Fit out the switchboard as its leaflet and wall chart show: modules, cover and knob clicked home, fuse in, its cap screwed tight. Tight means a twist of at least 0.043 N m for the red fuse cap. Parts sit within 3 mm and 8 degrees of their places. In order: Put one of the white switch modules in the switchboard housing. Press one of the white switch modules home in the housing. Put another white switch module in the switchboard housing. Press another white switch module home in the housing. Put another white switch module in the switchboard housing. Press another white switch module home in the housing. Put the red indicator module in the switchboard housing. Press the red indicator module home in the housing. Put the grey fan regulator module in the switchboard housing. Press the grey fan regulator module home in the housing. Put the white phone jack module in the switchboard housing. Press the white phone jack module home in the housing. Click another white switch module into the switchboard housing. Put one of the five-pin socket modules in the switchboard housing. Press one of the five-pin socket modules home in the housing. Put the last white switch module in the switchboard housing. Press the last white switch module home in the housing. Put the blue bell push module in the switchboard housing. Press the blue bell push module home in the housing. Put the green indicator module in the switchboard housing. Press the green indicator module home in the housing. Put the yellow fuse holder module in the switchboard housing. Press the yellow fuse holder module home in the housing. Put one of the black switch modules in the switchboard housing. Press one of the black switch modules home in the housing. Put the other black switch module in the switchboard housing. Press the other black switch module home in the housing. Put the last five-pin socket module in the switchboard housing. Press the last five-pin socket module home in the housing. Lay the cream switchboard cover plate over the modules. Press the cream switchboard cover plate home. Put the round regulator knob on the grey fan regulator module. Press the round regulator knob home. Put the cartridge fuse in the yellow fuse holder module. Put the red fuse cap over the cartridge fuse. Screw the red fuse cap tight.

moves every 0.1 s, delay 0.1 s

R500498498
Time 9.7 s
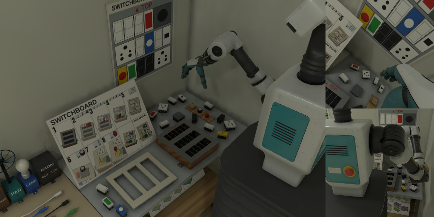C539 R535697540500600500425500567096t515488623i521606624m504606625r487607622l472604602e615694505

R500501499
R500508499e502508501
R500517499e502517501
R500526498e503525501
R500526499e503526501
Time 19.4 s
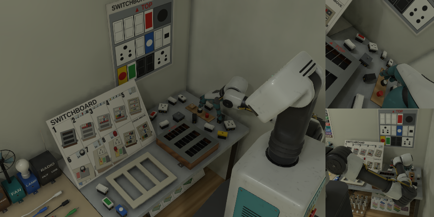C539 R557737537500600504432497573096t515488623i521606624m504606625r487607622l472604602e632694462

R500499496
R500498497498500500500
hold
R500498499
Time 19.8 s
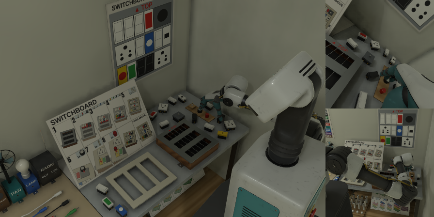C539 R557738535501600500432501573096t515488623i521606624m504606625r487607622l472604602e632693462

hold
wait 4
R499497498
hold
hold
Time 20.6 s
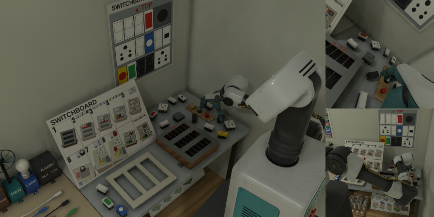C539 R557737535501600499432501573096t515488623i521606624m504606625r487607622l472604602e632693462

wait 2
Ri499500500m500490500r500497501
Ri497500500m500466493r500476499l501488505
Ri495500500m501445471r501442481l505457504
Ri495500500m502452457r502441455l507438480
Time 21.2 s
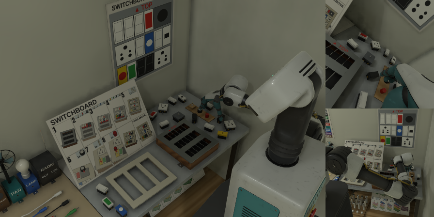C539 R557737535501600499432501573090t515488623i519606624m504581621r487589622l473596606e632693462

Rm502475463r503464451l505452456
Rm501493481l503480459
Rm500498493
Rm500500495l500501492
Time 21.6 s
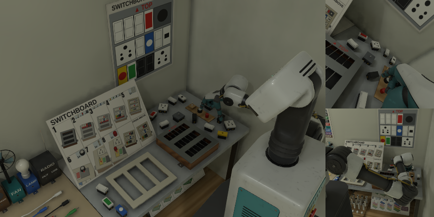C539 R557737535501600499432501573072t515488623i515605624m506544580r490539572l479538568e632693462

Rm500500496r500500498
Rr500501496
hold
Rr500500498
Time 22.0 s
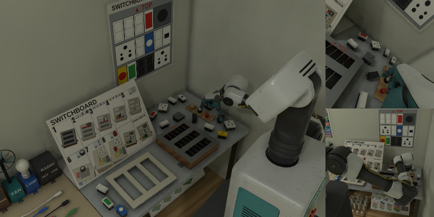C539 R557737535501600499432501573072t515488623i515605624m506543575r490540568l478539560e632693462

R499498499500498500500t500509502i500485502r500500499
R499498498500495500500t500512502i500483502
R499499498501491501500t500513501i500485501
R500503498501487501500t500510500i500489500
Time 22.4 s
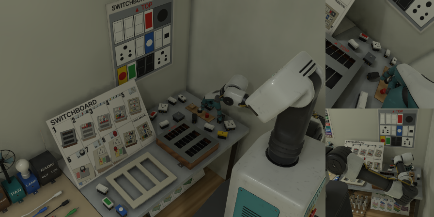C539 R557737535501600499430501571057t515495625i515593626m506543575r490540566l478539560e632692463

R500510498501486500500t500509500i500496500
R500519498500488500500t500510500i500496500
R499525498500492500500t500501500i500497500l500500499
R499524498500496500500t500514499i501482498m500500498r500500498l501501498
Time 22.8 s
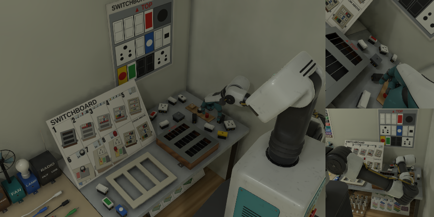C539 R557741534500600500419500558040t515508625i515584626m506543575r490540566l478539560e632692463

R499517499t500501500i500499500m500500499r499500500l501500500
R499508499t500501499m500500501r500500501
Rm500500501r500500501l500500501
hold
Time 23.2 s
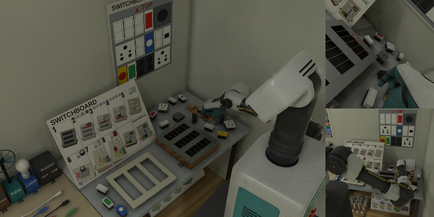C539 R556749534500600500416500555033t515513625i515578626m506543574r490540566l479539560e628698460

hold
R500501499
R500505499
R500509499
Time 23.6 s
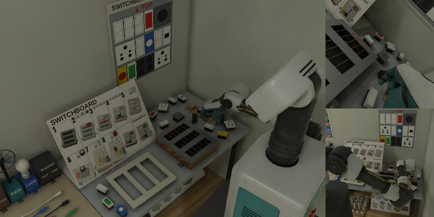C539 R556750534500600500417500555035t515512624i515581626m506543574r490540566l479539560e628699460

R499511499
R499510499
R500507499t500506501i500495500
R500504499
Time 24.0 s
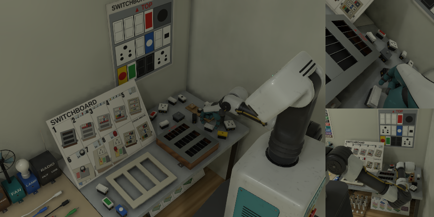C539 R556754534500600500417500555035t515512624i515581626m506543574r490540566l479539560e626702459

R500502499t500505500i500495500
Rt500504500i500494500
R500499499t500504500
Rt500508498i501490498l500500499
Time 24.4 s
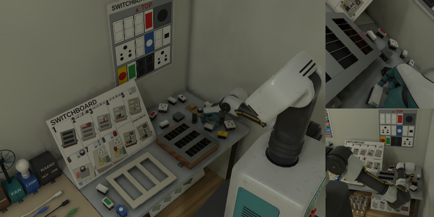C539 R556756534500600500417500555026t515518625i515575626m506543574r490540566l479539560e625703458

Rt501526493i503474492m500500497r500500497l500500497
Rt504540485i506461484
Rt504539486i506463486m500500497r500500497l501500497
Rt504539486m500500497r500500497l501501498
R499492499t503534489i506467488m500500497r500500497l501501498
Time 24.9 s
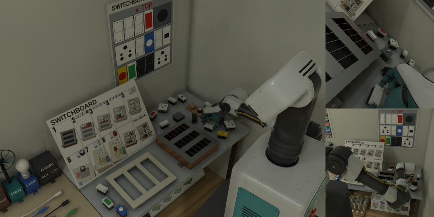C539 R556756534500600500417500555023t516520624i514573625m506543571r490540563l479539557e625703458

R499482499t502529492i505471491m500500497r500500497l500500498
R497469497t501523494i504477494m500500497r500500497l500500498
R491459494t501519496i501481496m500500497l500500498
R481458490500502500500t501516497i502483497m500500497r500501498l500501498
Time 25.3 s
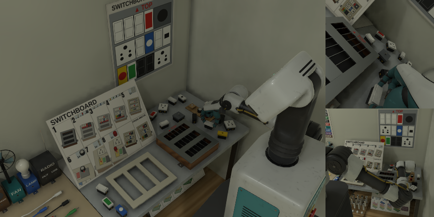C539 R556748534500600500417500555024t515520624i515573625m506543567r490540559l479540554e629697461

R470467484500504500500t500515497i501485497m500500497r500501498l500501498
R459480479500506501500t500514497m500501498
R451490476500507500500t501517497i501484497r500501499l500501499
R447496474500507500500t502520496i503480495m500501499
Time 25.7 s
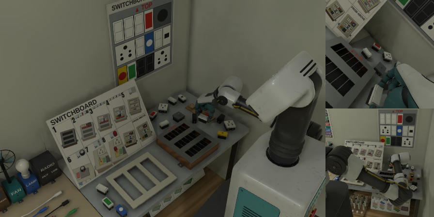C539 R546737529500600500419500559025t515519624i515574626m506544563r490541557l478541552e623702460

R444498472500508500500t502522495i503479494r499502499
R445498472500508500500
R448498472500507500500t502523495
R455500475500506499500t502526493i503476493
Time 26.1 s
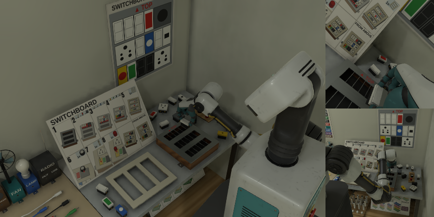C539 R521737518499600500427499568025t515519624i515573625m506545563r490542556l478542551e586721446

R463502480500505499500t503528493i504474493
R473505486500504500500i504474492
R485508491501502500500
R494508496t502526493i503474493
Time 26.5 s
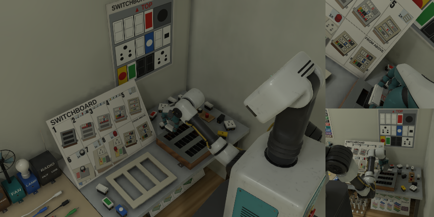C539 R508738511500600500431500573024t515519624i516573625m506545563r490543556l478542551e572723439

R499504498i503475493
Rt502525494i503476494
Rt502524494i502477494
Rt502523494
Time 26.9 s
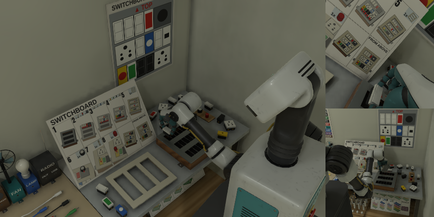C539 R507741510500600500432500573024t515520624i516573625m506545563r490543556l478542551e571723437

Rt502522495i502478494
R501498498499500501500i503479495
R501499497t502521495
R501501497t501520495i502480495
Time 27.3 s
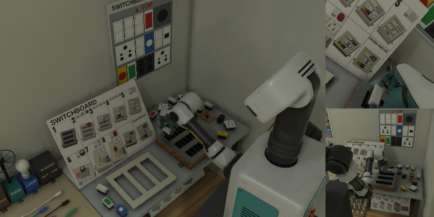C539 R507741510500600500432500573025t516519624i515573625m506545563r490543556l478542551e571723437

R501503498
R501504498t502522495i503478495
R500504499t502524494i504477494
R500504499
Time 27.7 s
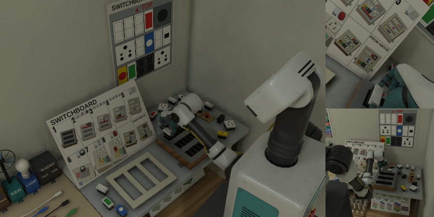C539 R507742510499600499432500573025t516519624i515573625m506545563r490543556l478542551e572724436

R500504499
R500504498t502525494i503475493
R500504499
R500505499i502475493
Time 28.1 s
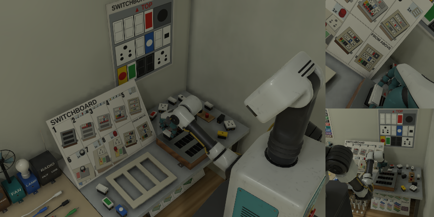C539 R507745510499600499432500573024t516520624i516573626m506545563r490543556l478542551e572724436

R500505499
R500505499
R500506498t502523494i503477494
Rt502522495i503478495
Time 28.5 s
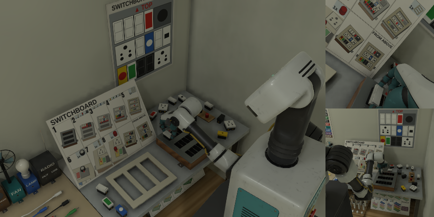C539 R507746510499600500432500573025t515519624i515573625m506545563r490543556l478542551e573724435

R500504499i503479495
Rt501521495
Ri503480495
Rt501520495
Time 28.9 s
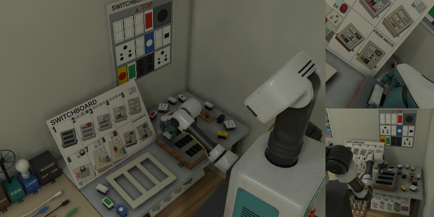C539 R507748510499600499432500573025t516519624i515573625m506545563r490543556l478542551e573724435

Rt501512498i502488498
R500499499t500502500i500498500
R500498499t500498500i500502500
R500497499t500497500i500504500
R500493499t500493500i500507500m500500502r500499501l500499501
R500485499i500506500m500499506r500497503l500500503
R504481494t500497500r500498506l500499504
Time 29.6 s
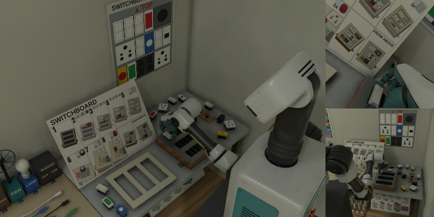C539 R507747510499600499432500573031t516515624i515578626m506545563r490542556l478542551e573724435

R515487482i500501500m500500506l501497504
R522497476500501499500m500500506l501498504
R517507482r500500502l501499504
R506512492500500500500m500500503r500500502
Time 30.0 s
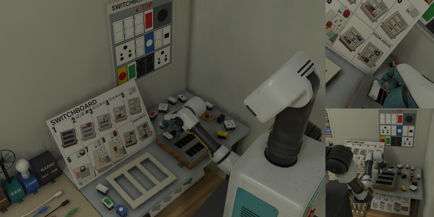C539 R513743504500600500432500574036t516512624i515582626m506544572r490540562l478539557e578727431

R500513498r500500502
R500514498i500499500r500500502
Rt499500500i500498500r500500502
hold
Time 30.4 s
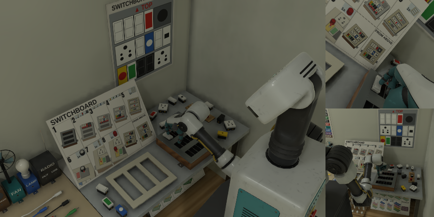C539 R513745503498600501432498573036t516512624i514583625m506544574r490540565l479539559e580727430

Ri501498500
hold
hold
R501500499
R502492501499500497500
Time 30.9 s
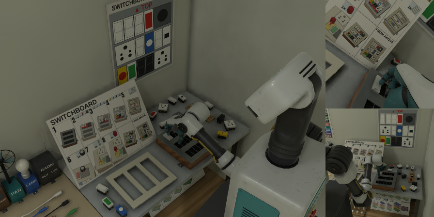C539 R514746503498600501432497573036t515512624i515582625m506544574r490540566l479539559e580728430

R506486509500500497500i501498501
R511483518502500497500
R518488527503500496500i500501500
R523493535505500494500
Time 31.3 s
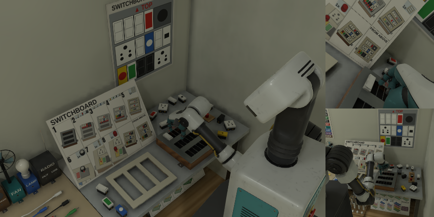C539 R517742508502600502432500573035t515512624i516581626m506544574r490540566l479539559e581726434

R527497543506500493500
R530498548506501493500
R533499552507501493500
R535498554508500493500
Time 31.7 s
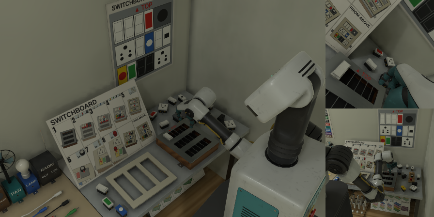C539 R530741529512599511433501574036t515512624i515581625m506544574r490540566l479539559e590719449

R537499555508500492500
R536498555508500492500
R535498554508501492500
R534498553508501492500
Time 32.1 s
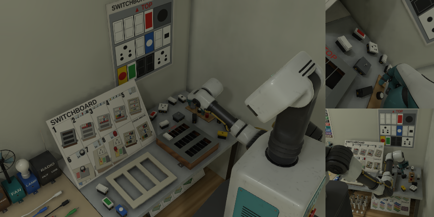C539 R545742552523595520433501574036t515512624i515581625m506544574r490540566l479539559e594711460

R531498547508500493500
R527499542507500494500
R522504534506500495500
R517511527505500496500
